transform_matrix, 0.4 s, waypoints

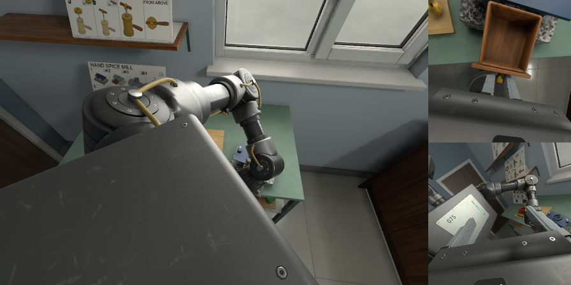R 362 -103 602, -37 93 -7, 88 32 -36, 110. L 345 253 79, 19 15 -97, 59 -80 0, 18. Head 60 54. Camera 87 63 821, 30 51 -81, 86 -51 0
right matrix: 0.310 0.876 -0.371 0.362 0.194 0.323 0.926 -0.103 0.931 -0.359 -0.070 0.602; gripper: 0.110
left matrix: 0.782 0.594 0.189 0.345 0.576 -0.804 0.145 0.253 0.238 -0.005 -0.971 0.079; gripper: 0.018
head: 1.039 0.942

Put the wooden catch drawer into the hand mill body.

right matrix: 0.310 0.876 -0.368 0.362 0.193 0.321 0.927 -0.102 0.931 -0.359 -0.070 0.602
left matrix: 0.767 0.614 0.185 0.347 0.596 -0.789 0.149 0.252 0.238 -0.004 -0.971 0.075; gripper: 0.008
